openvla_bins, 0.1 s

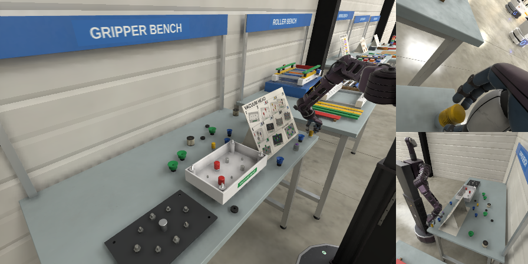R 666 -4 1231, 3 88 47, 99 -8 9, 27, tips 13 18 104, 20 58 106, 5 58 105, -9 34 55, -18 33 50. Base. Camera 635, -3 -88 -47

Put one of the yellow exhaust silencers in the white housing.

128 129 128 128 128 128 61 128 129 128 128 126 128 128 127 128 128 128 128 128 128 128 128 128 128
